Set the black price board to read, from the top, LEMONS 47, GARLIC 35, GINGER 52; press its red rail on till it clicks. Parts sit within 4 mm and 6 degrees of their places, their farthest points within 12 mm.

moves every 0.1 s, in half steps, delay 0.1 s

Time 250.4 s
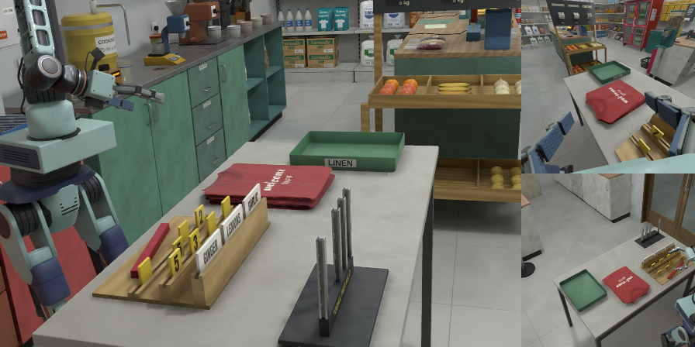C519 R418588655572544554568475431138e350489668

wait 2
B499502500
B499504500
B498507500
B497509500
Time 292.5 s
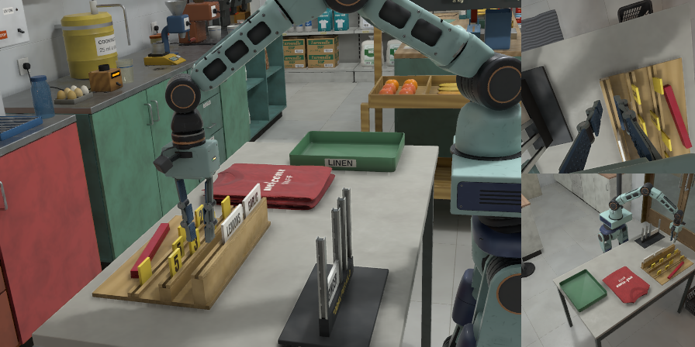C519 R454630548501600501404501530028e531524554

R441532535
R460530522499500503500
R477522513
R491510504
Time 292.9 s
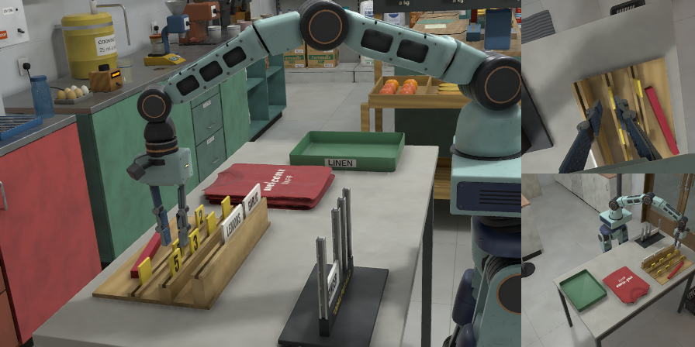C519 R443637554501600500405501530028e524537558

hold
hold
hold
R500510500
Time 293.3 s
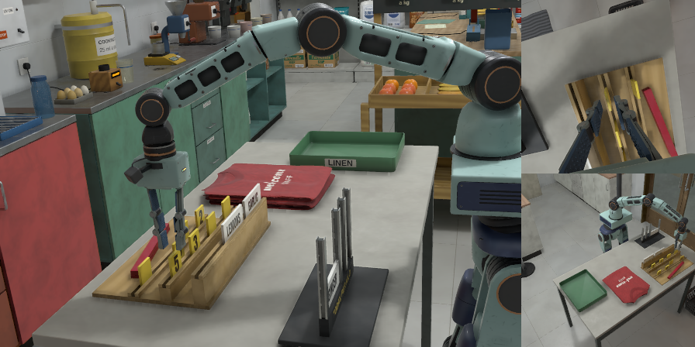C519 R442637555500600500405500530028e524537558

R499522503
R499532503
R499534503500502500500
R501530502
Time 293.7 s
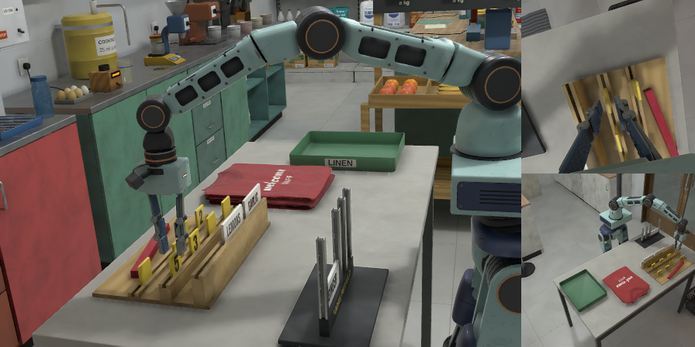C519 R442642555500600500405500530028e523540558

R500520500
R500508500
hold
hold
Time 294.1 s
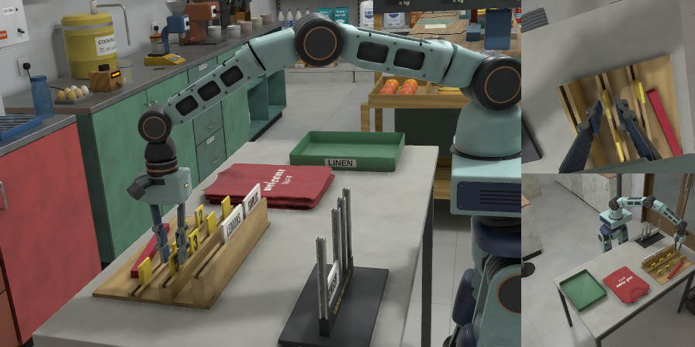C519 R442646555500600500405500531028e523542558

R500500500500500500472
hold
hold
hold
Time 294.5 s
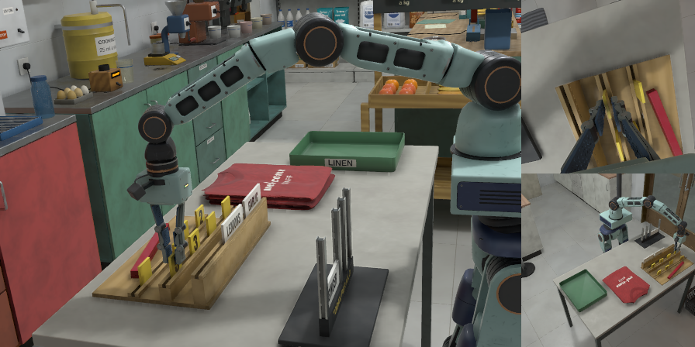C519 R442646555500600500405500531006e523542558

hold
hold
hold
hold
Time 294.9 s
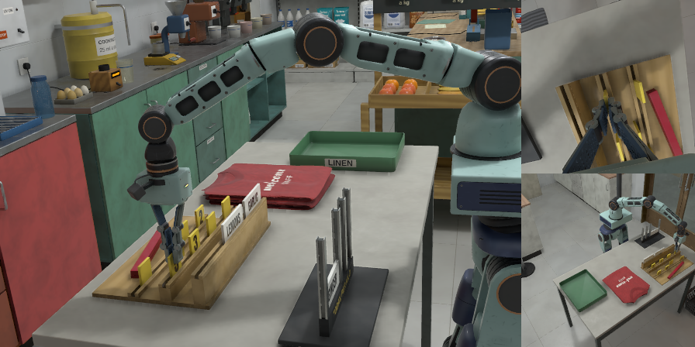C519 R442646555500600500405500531005e523542558

R500484500
R500466500
R506444498
R518434495
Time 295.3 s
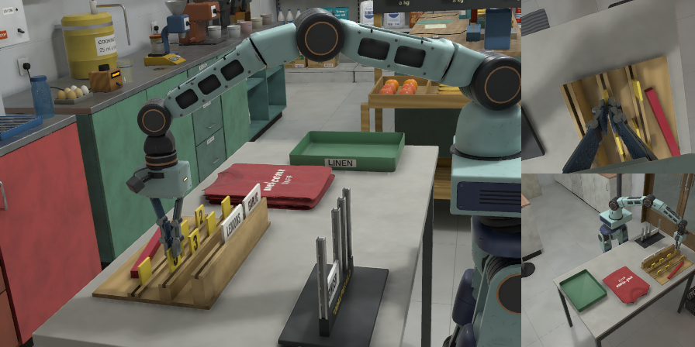C519 R443639555500600500405500531005e524537558

R544432490
R569438484
R584446482
R591452482
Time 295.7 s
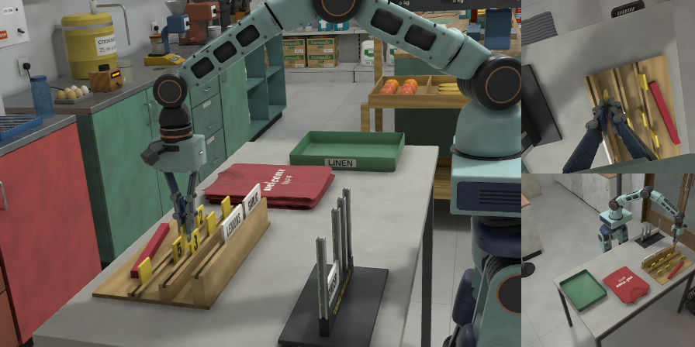C519 R456626552499600500405499531005e535517556

R596454478501498497500
R596454478
R596454481
R596454481
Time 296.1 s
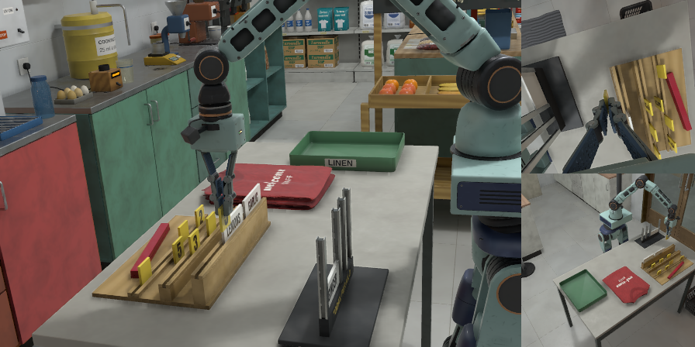C519 R477616547499600500405499530005e551499554

R596454481503500498500
R596454481
R597456480
R596460481
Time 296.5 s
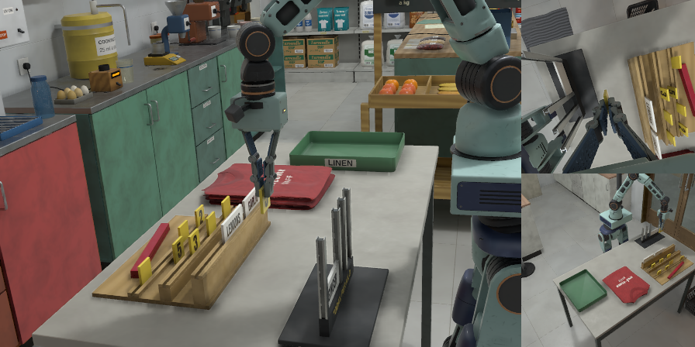C519 R498606543499600501405498530005e571487554

R597470480
R596480478
R589490481
R575498486
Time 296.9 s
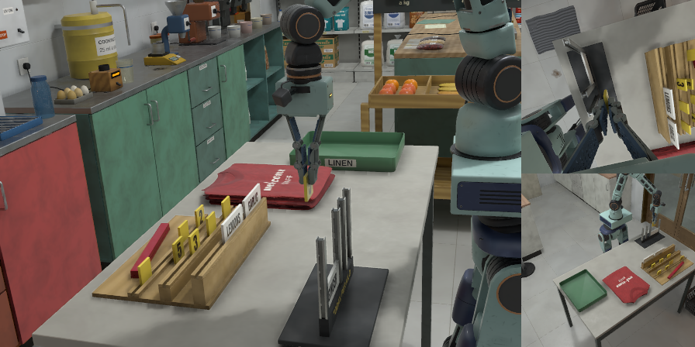C519 R519601539499600500405499530005e588481557

R554502487
R535500491
R515500497
R504500499
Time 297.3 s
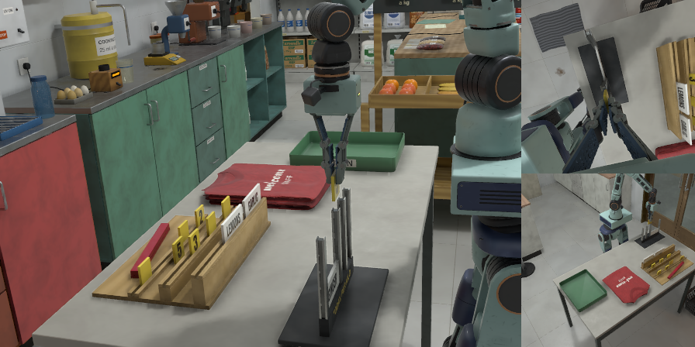C519 R527602537500600500405499530005e594480559

hold
hold
R500508500
R503516501
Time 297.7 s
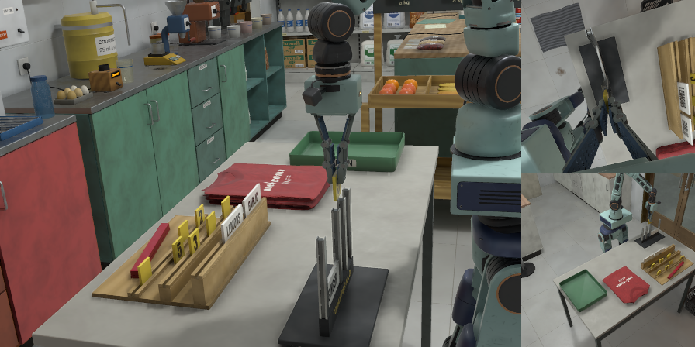C519 R527602537500600500405500530005e594480558

R503520501
R503522501
R500526500
R500532500
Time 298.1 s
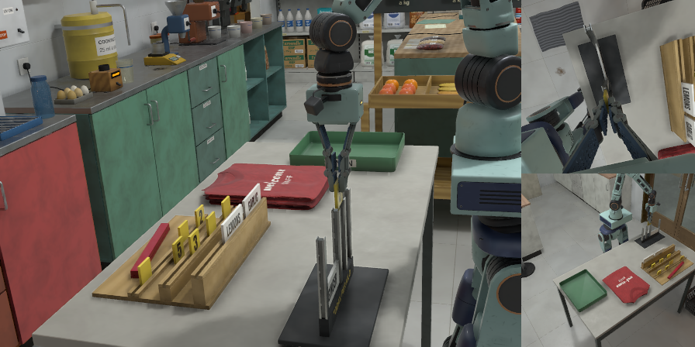C519 R528607537500600500405500530005e591480557

R500544500
R500554500
R500558500
R500560500
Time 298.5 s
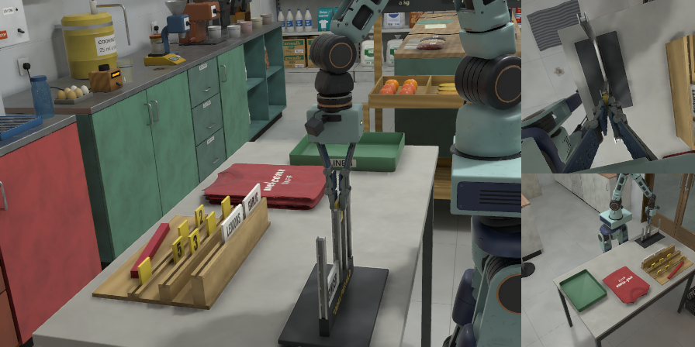C519 R528618537500600501405500530005e583483554

R500560500
R500560500
R500560500
R500558500
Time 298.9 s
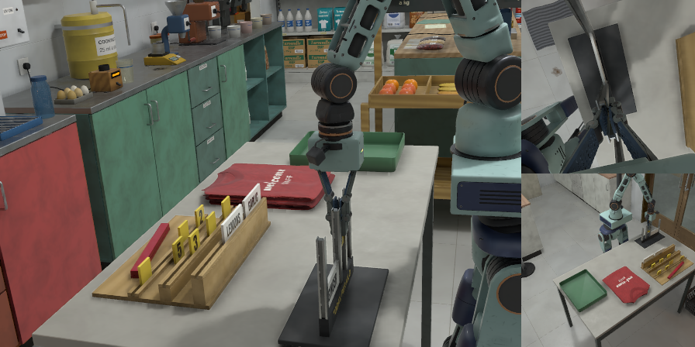C519 R528632537500600501405500530005e572487550

R503554501e456524491
R503546501
R501534502
R500522500498502501500
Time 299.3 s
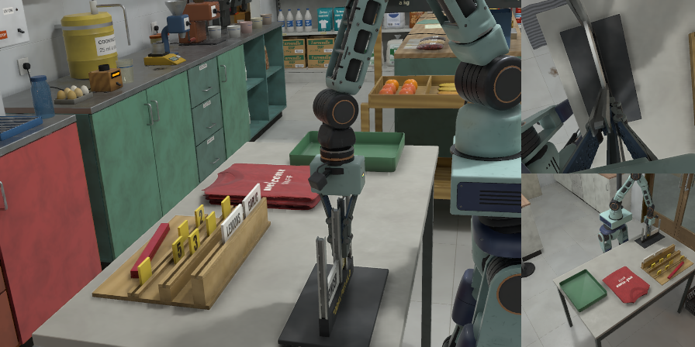C519 R528642537500600501405500530005e563493548

R500512500
R500504500500500500500
hold
hold
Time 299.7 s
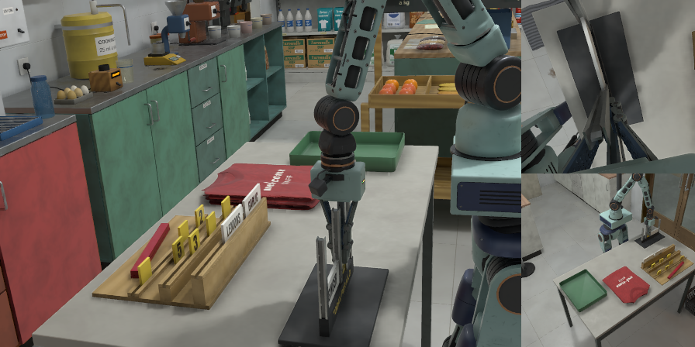C519 R528644537500600500405500531005e562493548

R500498500500500500522
hold
hold
hold
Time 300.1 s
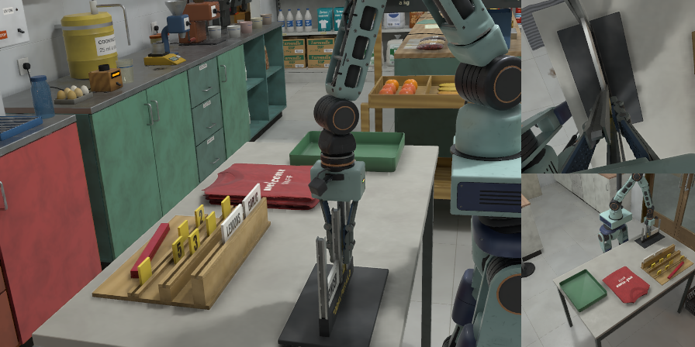C519 R528643537500600500405500531026e562493548

hold
hold
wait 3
R500486500
R498468501
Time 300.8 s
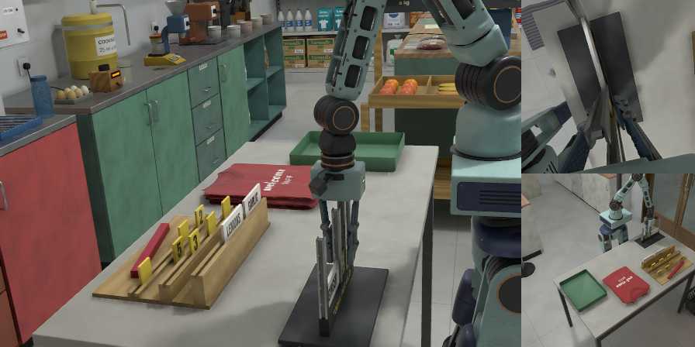C519 R528642537500600500405500531028e563493548

R492448503
R480438506
R451448514
R426466523
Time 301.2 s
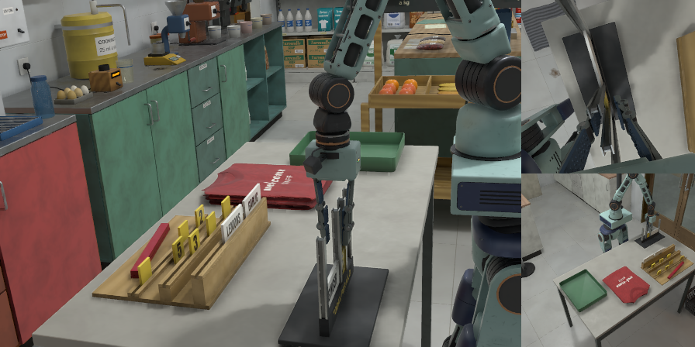C519 R523630538499600500405499531028e570488552

R411480529
R409484533500500500503
R417490544
R422494560
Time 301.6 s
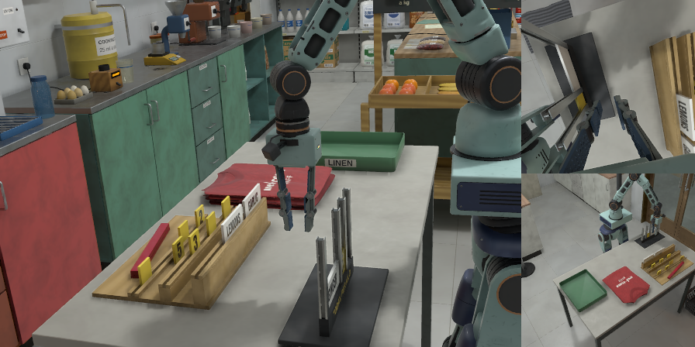C519 R504627546500600500405500531031e562492555

R431502573499500503500
R439504585
R442506590
R444508589e467524544
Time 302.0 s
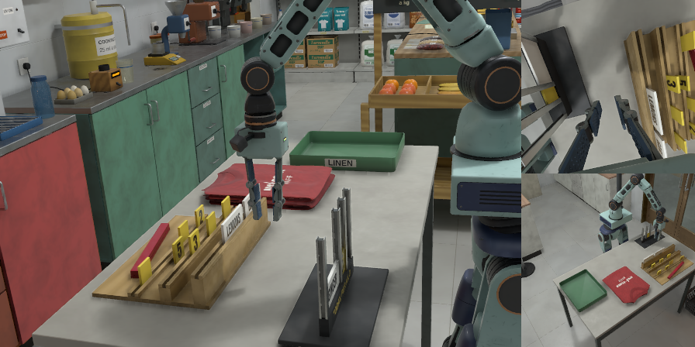C519 R490627564500600500405500531031e554497562

R444508589502500503500e468526546
R444506589
R446506588
R444508589499500503500
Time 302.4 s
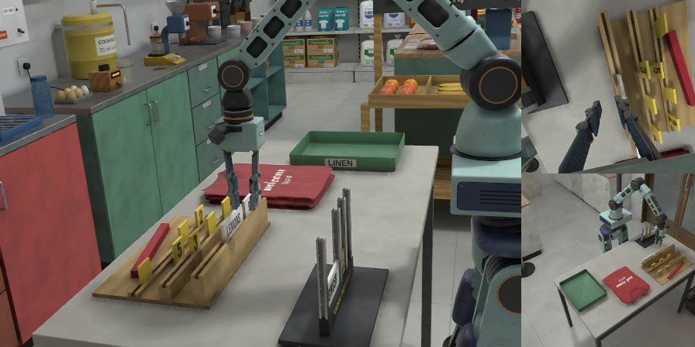C519 R478629584499600501405499531031e546504572

R444508589
R442506590
R444506589502500503500
R444508589
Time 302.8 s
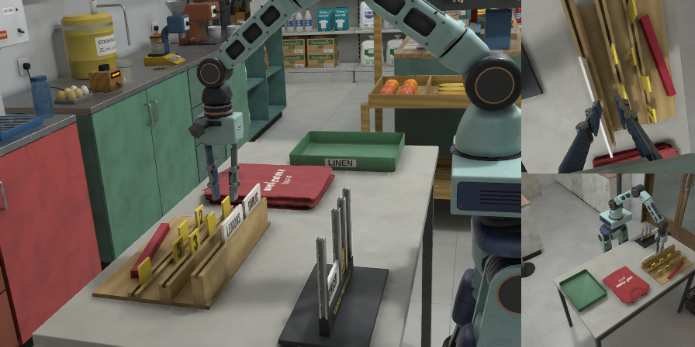C519 R466630603498600501405498530031e539514582

R444508589
R445510590499500503500
R449520585
R454532575501500504500
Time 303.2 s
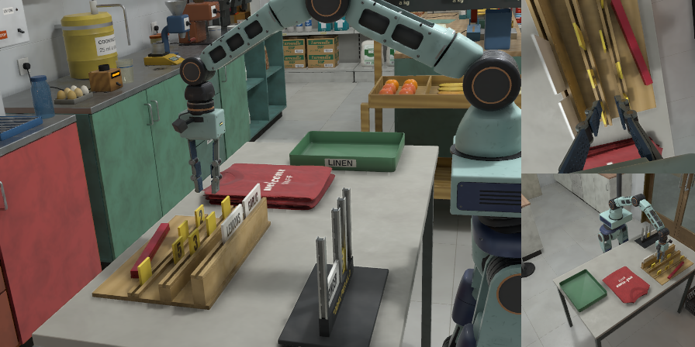C519 R455633623498600500405498530031e532531592

R463546559
R473552542502500503500
R482544527
R489528512
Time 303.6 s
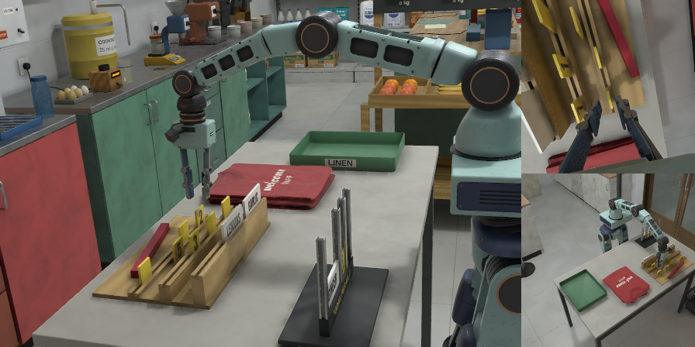C519 R449643632497600501405497530031e528548598

R496512505
R498504501
hold
hold
R502508499
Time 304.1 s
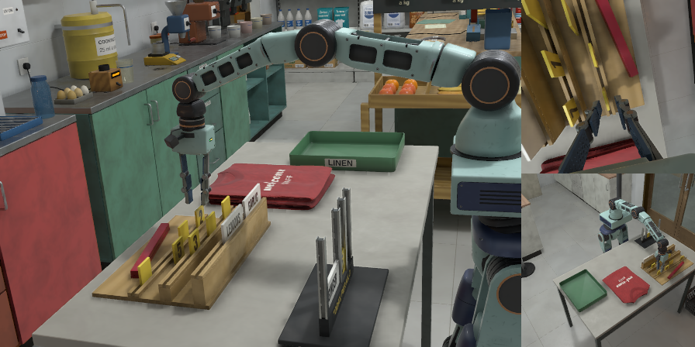C519 R448645633496600501405496530031e527549598

R503520498
R506530498499500498500
R504534499
R502530499499502498500
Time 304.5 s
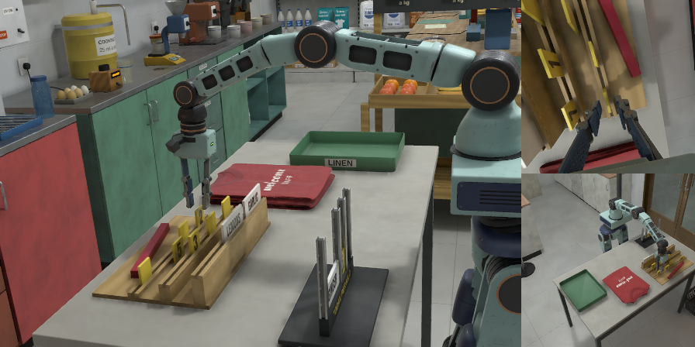C519 R449649633497600501405497530031e527552598

R500520500
R500510500
hold
hold
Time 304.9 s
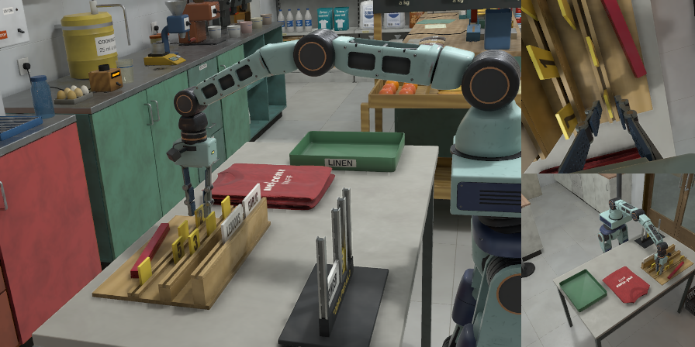C519 R449653633497600501405497531031e526554598

R500500500500500500469
hold
hold
hold
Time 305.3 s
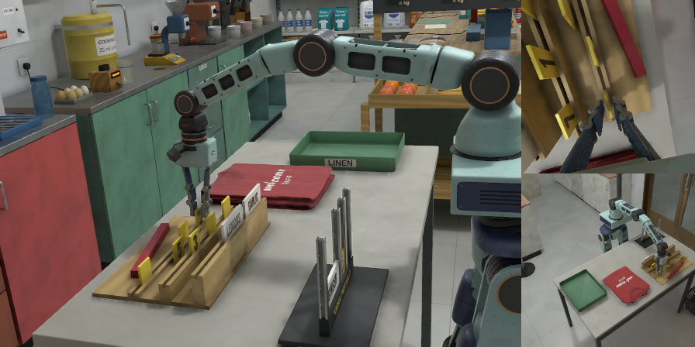C519 R449653633497600501405497531007e526554598

hold
hold
hold
hold
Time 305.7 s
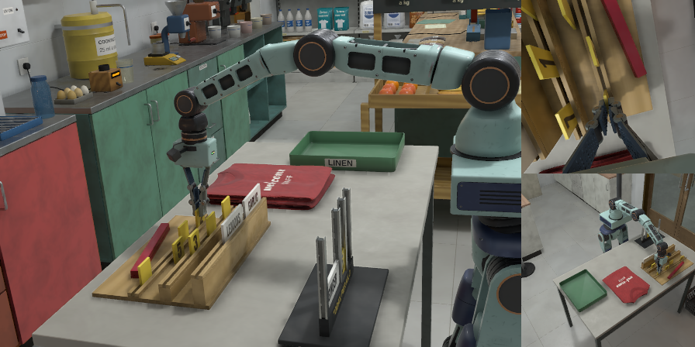C519 R449653633497600501405497531005e526554598

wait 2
R500484500
R500466500
R502442499
R505428494
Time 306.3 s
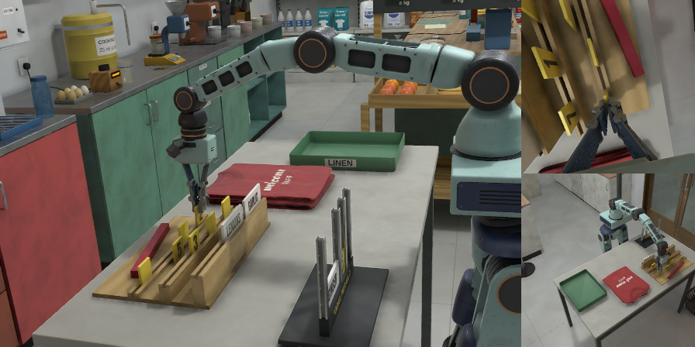C519 R449648633497600501405497531005e527549598

R520420479
R536426464
R554442444501498497500
R566458433
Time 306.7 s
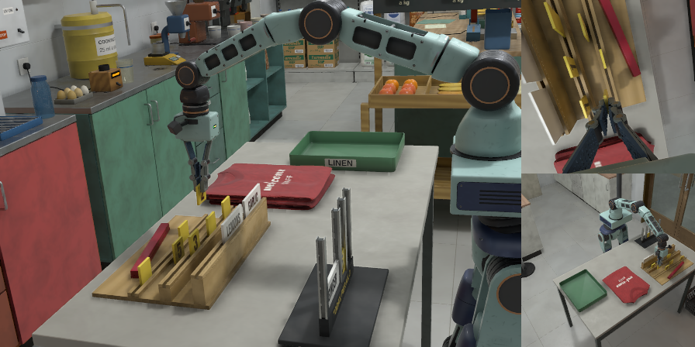C519 R455632627497600501405497531005e533528593

R572464427
R574464428e551414465
R573466429499500496500e552426467
R573466429
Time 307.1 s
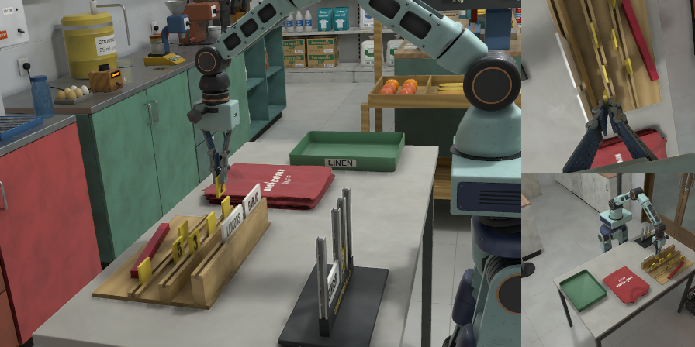C519 R470624612497600501405497530005e545508584

R572466427
R572466427
R571466430
R571464430499500496500
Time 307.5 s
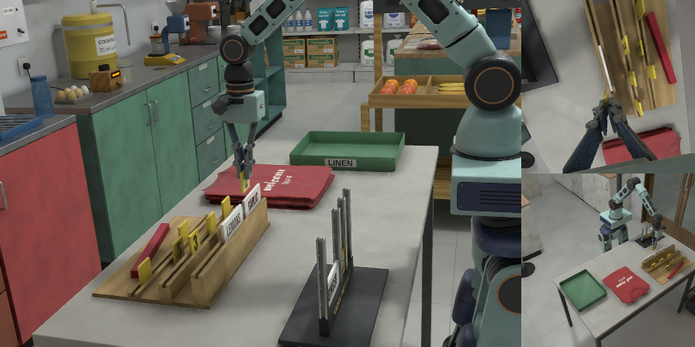C519 R486616596497600501405497531005e558495575

R570464428
R572464427
R573466429
R571466430
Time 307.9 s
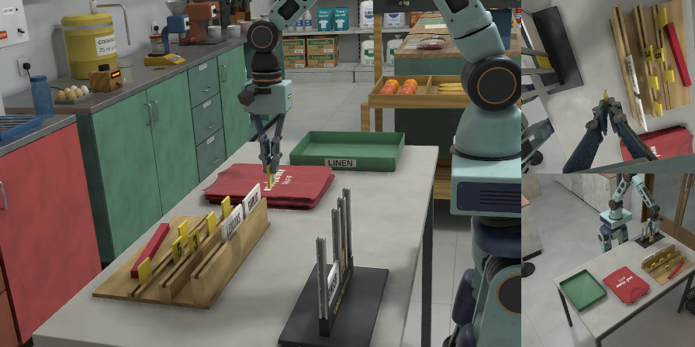C519 R501609580498600501405498531005e574485568

R571468430499500496500
R571474430
R572482427
R571488430
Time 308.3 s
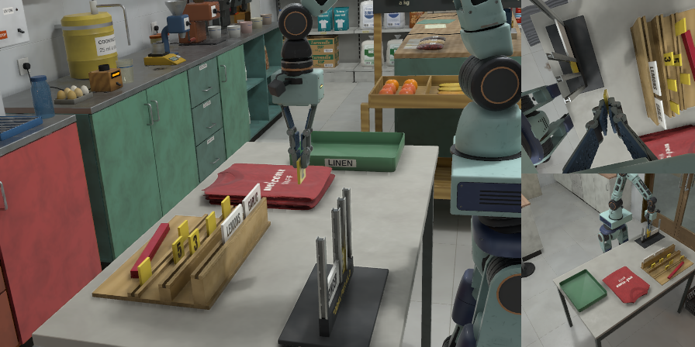C519 R517602565499600501405499531005e590480563

R564494437
R553500447
R537504463
R524502474
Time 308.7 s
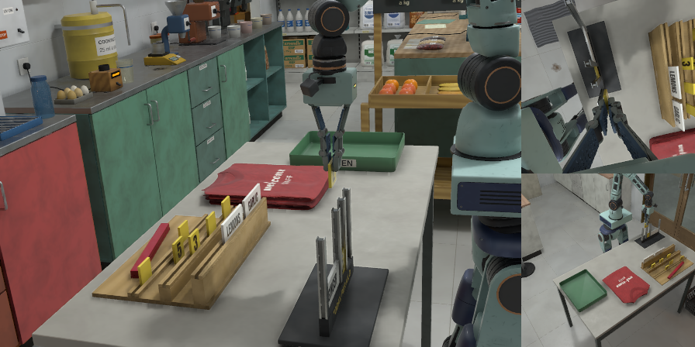C519 R530602552499600501405499531005e600479562

R511500488
hold
R500500500499500498500
hold
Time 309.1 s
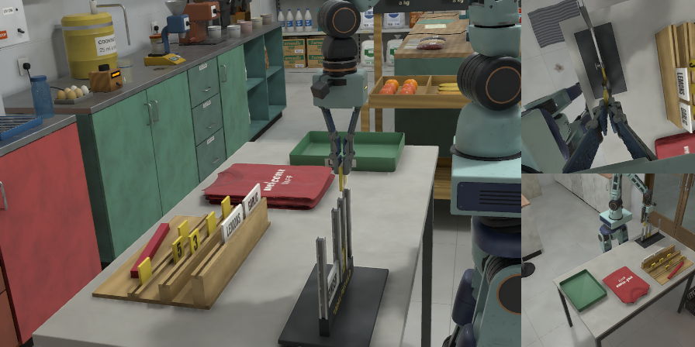C519 R532602549500600501405500531005e600479562

R500502500
R500510500
R501518502498498501500
R501522502
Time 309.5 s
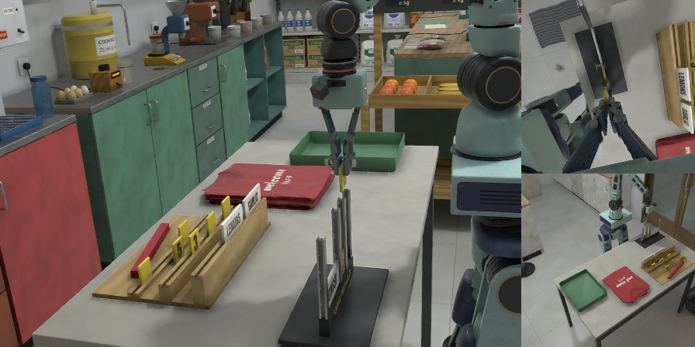C519 R532603549500600500405500531005e599479562

R501526502
R500536500
R497546499
R500556500
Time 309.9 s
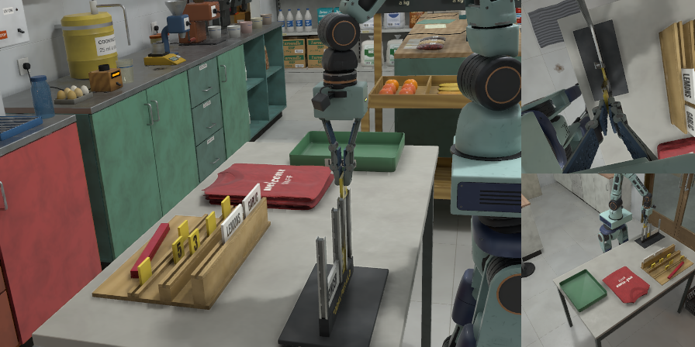C519 R532610550500600500405500530005e593480561

R500562500
R500566500
R499568498
R499568498
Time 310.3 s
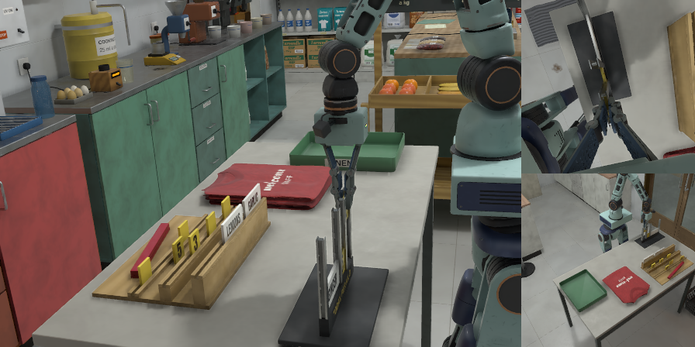C519 R532624550500600500405500530005e580483560

R500566500
R500562500
R502556499500502500500
R500542500
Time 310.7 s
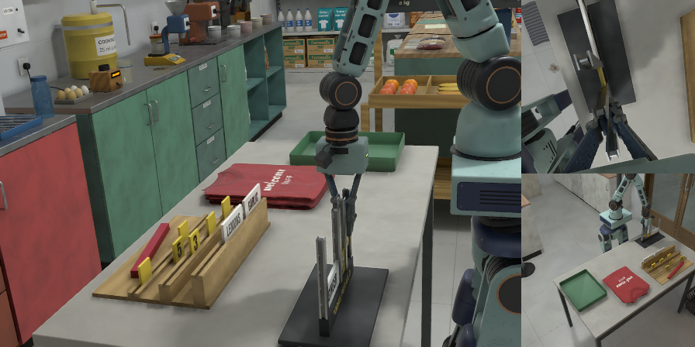C519 R532638550500600500405500530005e566489558

R500526500
R500512500
hold
hold
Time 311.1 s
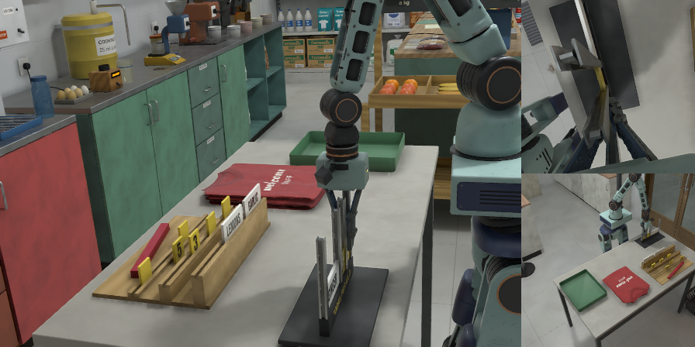C519 R532643550500600500405500531005e562492557

hold
R500500500500500500522
hold
hold
hold
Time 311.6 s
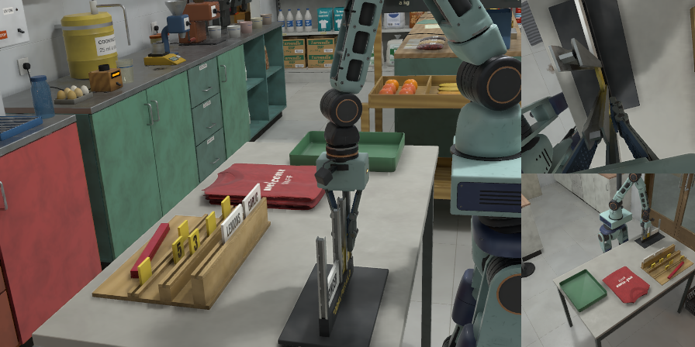C519 R532643550500600500405500531021e562492557

hold
hold
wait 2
R500484500
R497466499
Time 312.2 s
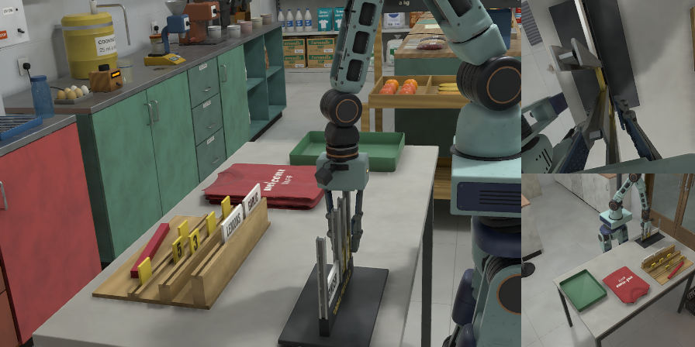C519 R532642550500600500405500531028e564491557

R492446503
R478436507
R450448515
R424468523
